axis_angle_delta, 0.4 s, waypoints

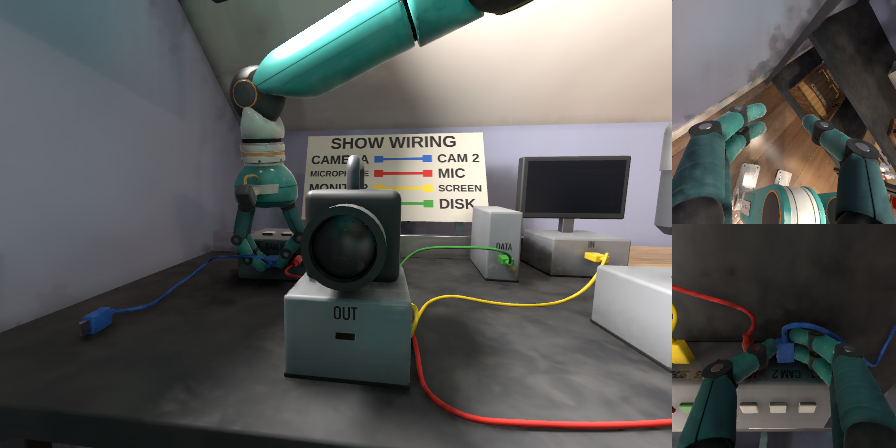R 642 -100 822, 16 -8 -98, 41 91 0, 12, tips 0 -14 143, 12 14 145, -12 16 146. L 237 237 547, 68 -18 -71, 23 -87 44, 40, tips 0 29 145, 12 -28 146, -12 -28 146. Base. Camera 177 -32 935, 93 -35 -12, -35 -94 0

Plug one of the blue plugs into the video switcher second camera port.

right position: -0.3 -0.1 -0.2; rotation: -0.51 -0.09 -0.86 0.3; gripper: 0.0; thumb: 0.0 2.7 -1.5; index: 0.0 -2.2 -1.0; middle: 0.0 -2.4 -1.1
left position: 0.0 0.0 0.0; gripper: 4.0; thumb: 0.0 0.0 -0.1; index: 0.0 0.0 0.0; middle: 0.0 0.0 0.0
base: 0.0 0.0 0.0
